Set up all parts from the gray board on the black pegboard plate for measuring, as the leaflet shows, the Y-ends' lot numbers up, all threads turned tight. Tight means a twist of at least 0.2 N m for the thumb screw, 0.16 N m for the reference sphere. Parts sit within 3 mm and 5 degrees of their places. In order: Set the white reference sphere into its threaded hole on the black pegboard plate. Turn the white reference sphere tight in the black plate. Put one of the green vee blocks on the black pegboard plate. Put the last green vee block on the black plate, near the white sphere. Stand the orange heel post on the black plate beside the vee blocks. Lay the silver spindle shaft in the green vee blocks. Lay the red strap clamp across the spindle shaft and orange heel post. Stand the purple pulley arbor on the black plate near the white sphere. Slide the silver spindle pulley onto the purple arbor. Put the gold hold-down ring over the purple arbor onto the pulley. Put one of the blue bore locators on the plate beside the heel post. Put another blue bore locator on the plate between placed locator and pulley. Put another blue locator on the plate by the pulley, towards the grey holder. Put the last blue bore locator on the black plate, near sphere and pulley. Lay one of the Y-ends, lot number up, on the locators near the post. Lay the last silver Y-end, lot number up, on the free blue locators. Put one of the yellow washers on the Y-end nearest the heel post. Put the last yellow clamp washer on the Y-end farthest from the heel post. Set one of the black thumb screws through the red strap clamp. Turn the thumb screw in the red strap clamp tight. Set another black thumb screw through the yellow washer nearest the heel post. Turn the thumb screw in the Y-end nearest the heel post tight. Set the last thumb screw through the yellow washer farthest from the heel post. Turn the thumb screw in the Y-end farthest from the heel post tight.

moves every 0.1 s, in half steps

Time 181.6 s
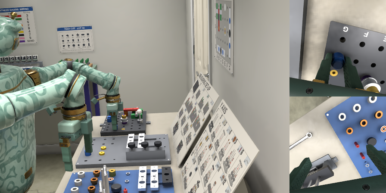C516 R442612487500600500532500595110e392563435 L454649648500600500503500600024e398583692

L499504502500500500513
hold
hold
hold
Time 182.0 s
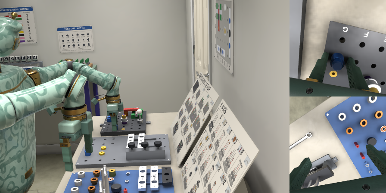C516 R442612487500600500532500595110e392563435 L454650648500600500503500600037e398583692

L498494499
L498482499
L500466500
L499450497
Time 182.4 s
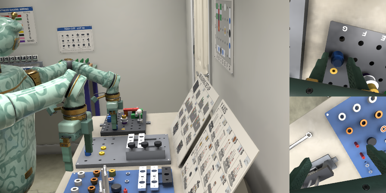C516 R442612487500600500532500595110e392563435 L454647648500600500503500600037e398583693

L496444491
L484458457
L474478423
L466492405e551482477
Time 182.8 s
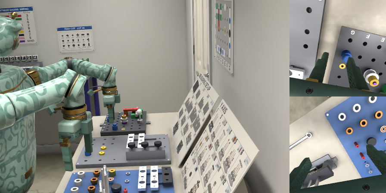C516 R442612487500600500532500595110e392563435 L452638642501600500503500600037e401581691

L465498399
L465498399
L465498399
L465498399
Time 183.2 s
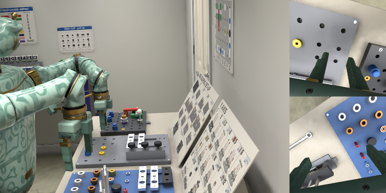C516 R442612487500600500532500595110e392563435 L444637618501600501503499600037e414576684

L465500399
L466500398
L466498398
L467500400
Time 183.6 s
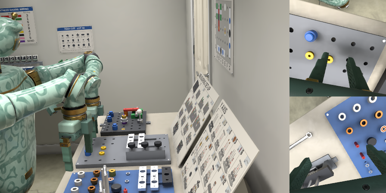C516 R442612487500600500532500595110e392563435 L436637597500600501503499600037e431572668

L469506409
L477518437
L489526468
L497520489
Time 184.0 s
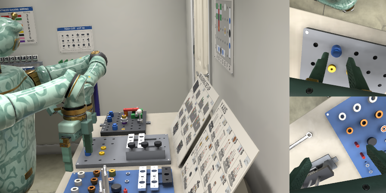C516 R442612487500600500532500595110e392563435 L432640583500600500503500600037e440571654

hold
L498500499
hold
hold
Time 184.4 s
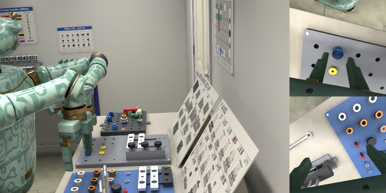C516 R442612487500600500532500595110e392563435 L432641583500600500503500600037e440572653

hold
L500518500
L498534499
L497540501
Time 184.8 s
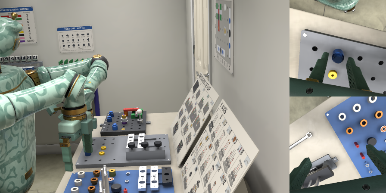C516 R442612487500600500532500595110e392563435 L431645582500600500503500600037e441575653

L499534502
L500520500
hold
hold
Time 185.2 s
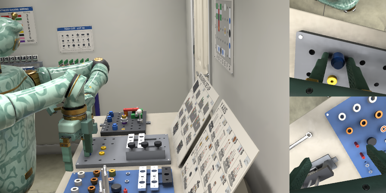C516 R442612487500600500532500595110e392563435 L432650582500600500503500600037e441578652

L497500501500500500463
hold
hold
L500498500
L500496500
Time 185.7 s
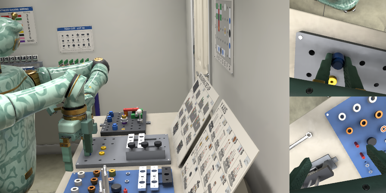C516 R442612487500600500532500595110e392563435 L431650583500600500503500600024e441578652

L500486500
L500472500
L500458500
L502454504
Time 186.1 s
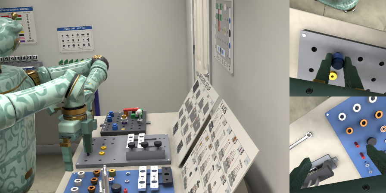C516 R442612487500600500532500595110e392563435 L432645583500600499503501600024e440574653

L523462528
L545476553
L560488571
L562496579
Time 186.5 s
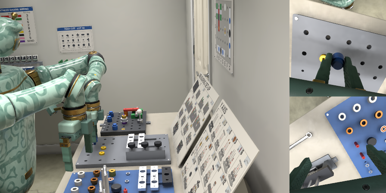C516 R442612487500600500532500595110e392563435 L440639592500600499503501600024e434572664

L562500584
L558500586
L554500589
L550500591
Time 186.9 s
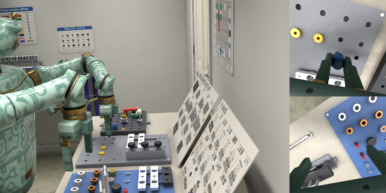C516 R442612487500600500532500595110e392563435 L451639608500600499503501600024e423576676

L549502593
L549502593
L550500591
L550500591
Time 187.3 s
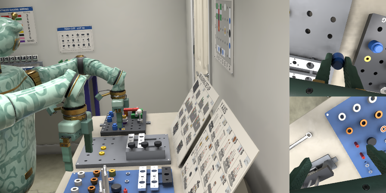C516 R442612487500600500532500595110e392563435 L462639628500600500503500600024e415579684

L548502587
L545508581
L530520555
L516526528
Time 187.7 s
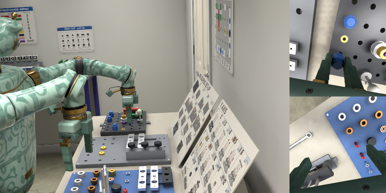C516 R442612487500600500532500595110e392563435 L472641645500600500503500600024e412581686

L505518508
L502506501
hold
hold
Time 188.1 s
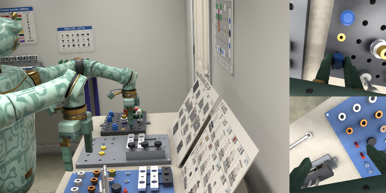C516 R442612487500600500532500595110e392563435 L473644647500600500503500600024e412581686

L498504499
L498508496
L498508496
L499504497
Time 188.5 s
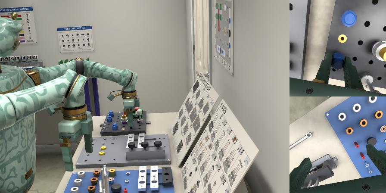C516 R442612487500600500532500595110e392563435 L473646647500600500503500600024e412582685

L500502500
L501500503
L498500503
L497500501
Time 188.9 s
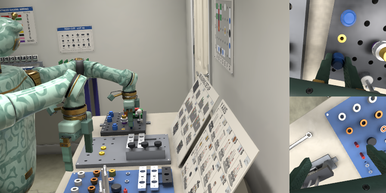C516 R442612487500600500532500595110e392563435 L473646647500600500503500600024e412582685

hold
L498504499
L498508499
L498512499
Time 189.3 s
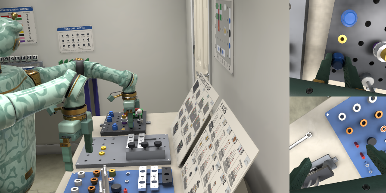C516 R442612487500600500532500595110e392563435 L473647647500600500503500600024e412582685

L498512499
L498512499
L497508501
hold
hold
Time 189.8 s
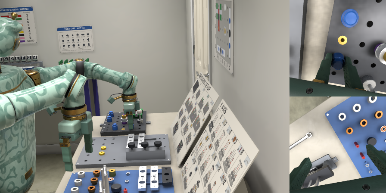C516 R442612487500600500532500595110e392563435 L473649647500600500503500600024e412583685

L498502499500500500513
hold
hold
hold
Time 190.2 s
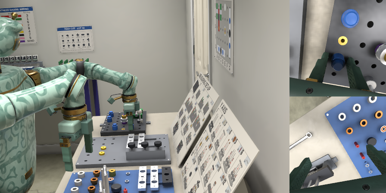C516 R442612487500600500532500595110e392563435 L473650647500600501503499600037e412583685

L499496502
L499482502
L500464500
L499448497
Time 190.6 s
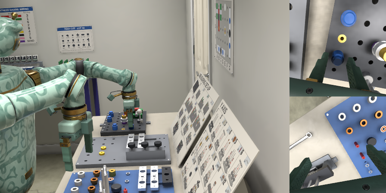C516 R442612487500600500532500595110e392563435 L473646647500600500503500600037e412582686

L499444495499502502500
L499460483499516502500
L501482468500530500500
L500496461500536500500
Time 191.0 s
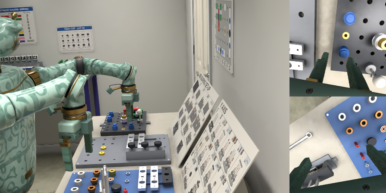C516 R442612487500600500532500595110e392563435 L473638642500600500517500598037e413580685

L499500460500538500500
L499500460500540500500e521494485
L499500460500540500500
L500500461500538500500
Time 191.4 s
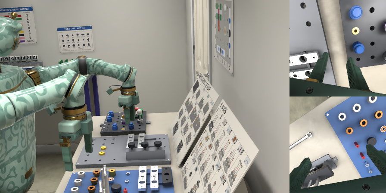C516 R442612487500600500532500595110e392563435 L473638634500600500545500589037e418579681

L500502461500538500500
L500500461500538500500
L499500460500538500500
L499500460498538499500
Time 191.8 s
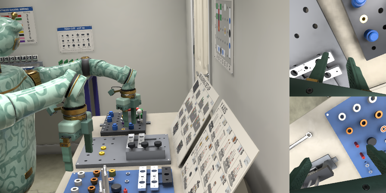C516 R442612487500600500532500595110e392563435 L473638625500600501568500573037e422580678

L499500460498538499500
L500500461500538500500
L500500461500538500500
L499500460500538500500
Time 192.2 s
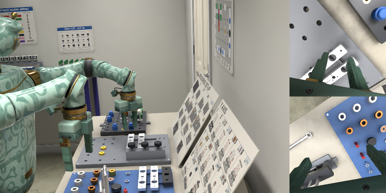C516 R442612487500600500532500595110e392563435 L473638618500600500584500554037e427580673

L499500460500538500500
L500500461498538499500
L500502461498538499500
L500506461500538500500
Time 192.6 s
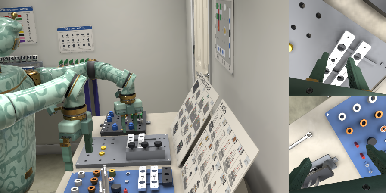C516 R442612487500600500532500595110e392563435 L473639608500600500597500525037e431582668

L498510464500538500500
L499518474500538500500
L499524486500536500500
L500516496498522499500
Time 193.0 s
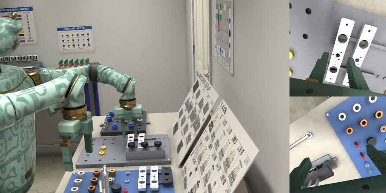C516 R442612487500600500532500595110e392563435 L473643603500600500600500498037e434585664

L498506499498508499500
hold
hold
L500510500
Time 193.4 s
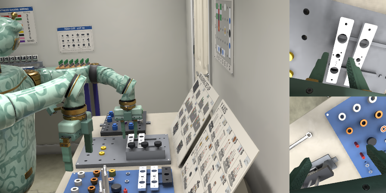C516 R442612487500600500532500595110e392563435 L473643603500600500600500497037e434586664

L499522502
L497526501
L500520500
L498512499
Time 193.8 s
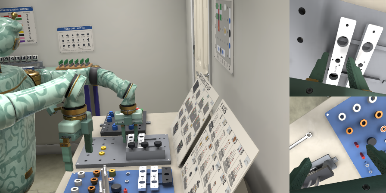C516 R442612487500600500532500595110e392563435 L473649603500600500600500497037e434588664

hold
hold
hold
L500498500501500498463
hold
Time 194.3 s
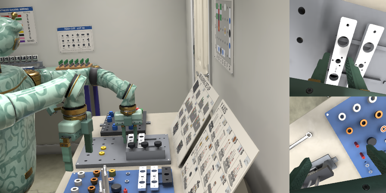C516 R442612487500600500532500595110e392563435 L473649603501600500600499497033e434589664

hold
hold
L500490500
L500474500
L497454505
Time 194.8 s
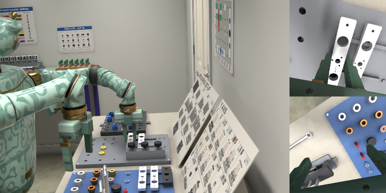C516 R442612487500600500532500595110e392563435 L473646603501600500600499497025e434587664

L494432513
L486436538
L475462573
L463488599
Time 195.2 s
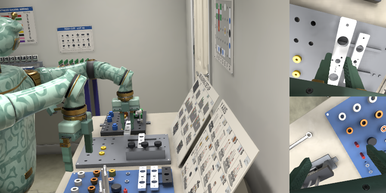C516 R442612487500600500532500595110e392563435 L471635611502600500600498497025e429582671

L461496607499500502500
L463498608
L463500608
L462500610
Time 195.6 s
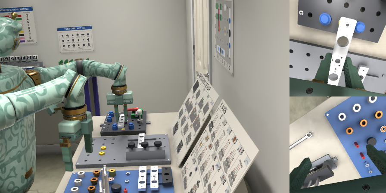C516 R442612487500600500532500595110e392563435 L463635634501600500600499497025e411583686

L463500608
L462500606
L462500606
L463498608
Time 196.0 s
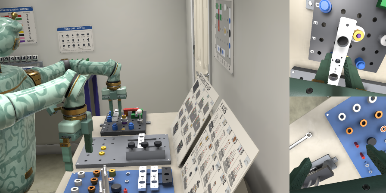C516 R442612487500600500532500595110e392563435 L455635657501600500600499497025e392583694

L463498608
L465502605
L464508602e438504510
L472518581
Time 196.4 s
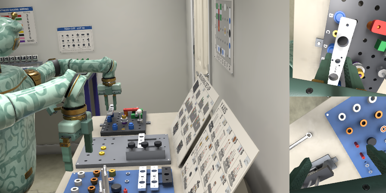C516 R442612487500600500532500595110e392563435 L448636680501600500600499497025e377583697

L484530546
L493528519
L498514503
L500502500
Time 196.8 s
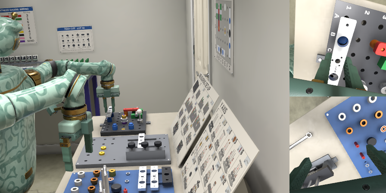C516 R442612487500600500532500595110e392563435 L445641686500600500600500497025e374583697

hold
hold
L498504499
L498508499502500501500
